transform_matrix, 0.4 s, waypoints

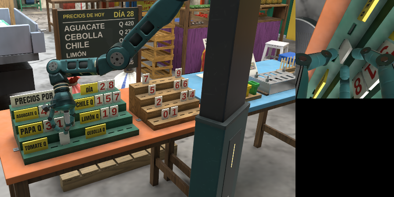R 440 263 101, 2 5 -100, 92 -40 0, 30, tips 0 -24 153, 20 12 153, -20 12 153. Base. Camera -473 965 709, 53 -75 -39, -81 -59 2
matrix: 0.402 0.915 0.019 0.440 0.914 -0.403 0.049 0.263 0.052 -0.002 -0.999 0.101; gripper: 0.030; thumb: 0.000 -0.024 0.153; index: 0.020 0.012 0.153; middle: -0.020 0.012 0.153
base: 0.000 0.000 0.000

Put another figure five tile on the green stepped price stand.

matrix: 0.402 0.915 0.019 0.445 0.914 -0.403 0.048 0.262 0.051 -0.002 -0.999 0.084; gripper: 0.031; middle: -0.020 0.011 0.152
